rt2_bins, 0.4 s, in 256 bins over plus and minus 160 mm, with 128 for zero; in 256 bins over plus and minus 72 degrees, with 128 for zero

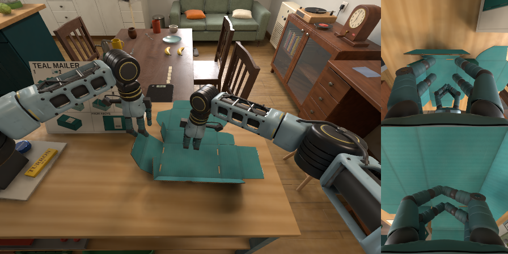R 539 6 68, 2 20 -98, -100 2 -2, 0, tips 19 -8 124, 19 2 122, -19 5 124, -19 -5 124. L 531 164 163, 0 -2 -100, 100 -4 0, 34, tips 19 26 131, 19 -24 131, -19 -24 132, -19 24 132. Base. Head 0 47. Camera 134 3 595, 68 0 -73, 0 -100 0

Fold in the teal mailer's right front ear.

0 122 120 135 128 128 127 237 128 122 134 128 138 140 128 139 140 128 117 140 130 115 127 124 128 128 140 128 128 128 128 128 128 128 129 128 128 128 128 128 128 128 128 128
